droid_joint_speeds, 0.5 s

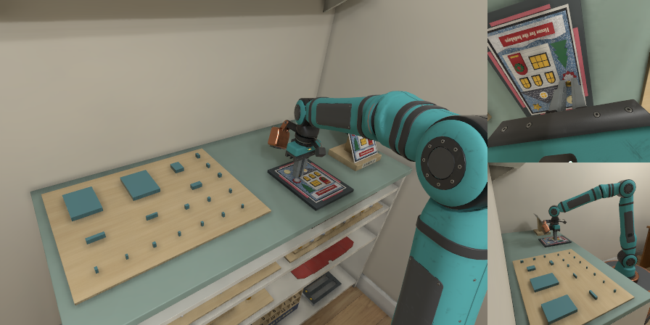R joints 48 8 105 0 67 -25, 495 -482 829, 0 0 -100, 38 92 0, 11. Camera 247 365 1417, 40 -73 -55, -85 -52 8

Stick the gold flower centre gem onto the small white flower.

[0.00, 0.01, 0.03, 0.00, -0.04, 0.00, 0.92]
